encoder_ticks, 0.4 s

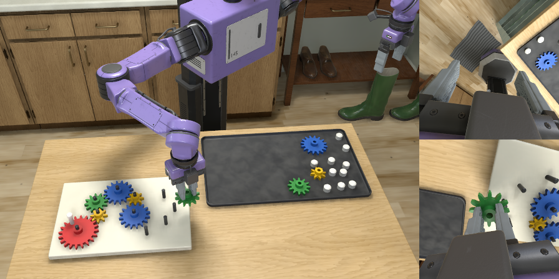R joints 124 84 60 88 -48 -116 56, 459 -542 986, 0 1 -100, -24 -97 -1, 22. L joints 147 20 30 78 -3 -96 53, 556 211 1125, 0 0 -100, 0 -100 0, 94. Torso joints 731. Base. Camera 1094 -1007 1912, -55 48 -68, 66 75 -1
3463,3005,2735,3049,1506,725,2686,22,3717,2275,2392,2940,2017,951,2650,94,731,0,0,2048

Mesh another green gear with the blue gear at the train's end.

3441,2982,2716,2804,1489,756,2449,0,3717,2274,2392,2939,2017,951,2650,94,731,0,0,2048
